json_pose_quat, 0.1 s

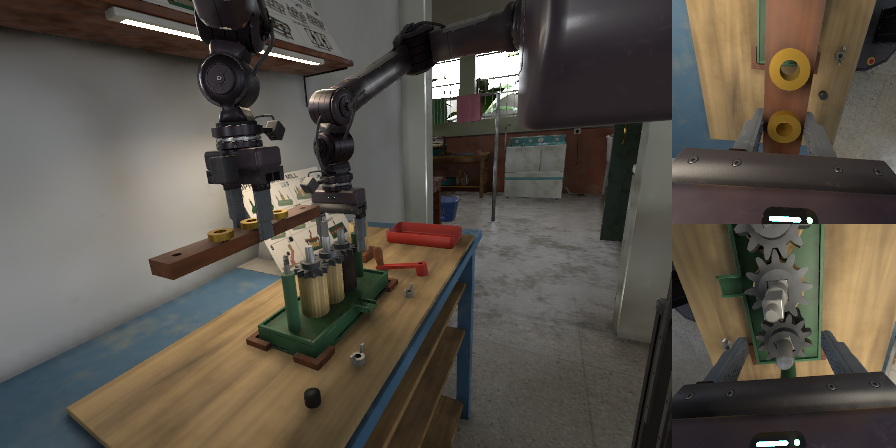R 472 -49 146, 0 0 -100, 100 -3 0, 85. L 479 198 249, 0 0 -100, -100 3 0, 43. Base. Camera 119 543 376, 51 -82 -26, -86 -50 -8
{"right": {"position": [0.472, -0.049, 0.146], "rotation": [0.001, -0.718, -0.696, 0.001], "gripper": 0.085}, "left": {"position": [0.479, 0.198, 0.249], "rotation": [0.000, -0.696, 0.718, 0.001], "gripper": 0.043}, "base": [0.000, 0.000, 0.000]}

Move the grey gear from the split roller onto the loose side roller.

{"right": {"position": [0.472, -0.049, 0.137], "rotation": [0.001, -0.718, -0.696, 0.000]}, "left": {"position": [0.479, 0.198, 0.250], "rotation": [0.001, -0.696, 0.718, 0.001], "gripper": 0.033}}
